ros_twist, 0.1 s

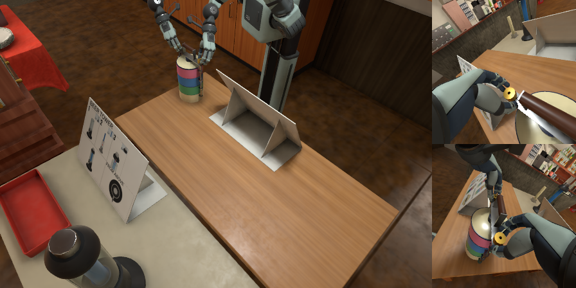R 520 -15 252, -35 11 -93, 27 96 1, 32, tips 12 17 104, 20 62 105, 5 62 105, -8 34 56. L 472 128 251, 38 -3 -92, -13 -99 -2, 33, tips 12 -17 104, 20 -62 106, 5 -62 105, -8 -34 55. Base. Camera 929 1106 979, -31 -55 -77, -89 46 2

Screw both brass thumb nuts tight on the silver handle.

right_twist: {linear: {x: 0.005, y: 0.000, z: -0.002}, angular: {x: 0.01, y: 0.00, z: -0.03}}
right_gripper: {position: 0.024}
right_thumb: {thumb_x: 0.000, thumb_y: 0.020, thumb_z: 0.000}
right_index: {index_x: 0.000, index_y: -0.020, index_z: 0.000}
right_middle: {middle_x: 0.005, middle_y: -0.020, middle_z: 0.000}
right_ring: {ring_x: 0.000, ring_y: 0.000, ring_z: 0.000}
left_twist: {linear: {x: 0.003, y: 0.002, z: -0.001}, angular: {x: -0.04, y: 0.02, z: 0.01}}
left_gripper: {position: 0.024}
left_thumb: {thumb_x: 0.005, thumb_y: -0.025, thumb_z: 0.005}
left_index: {index_x: 0.004, index_y: 0.022, index_z: 0.000}
left_middle: {middle_x: 0.000, middle_y: 0.020, middle_z: 0.005}
left_ring: {ring_x: 0.000, ring_y: 0.000, ring_z: 0.000}
cmd_vel: {linear: {x: 0.000, y: 0.000}, angular: {z: 0.00}}
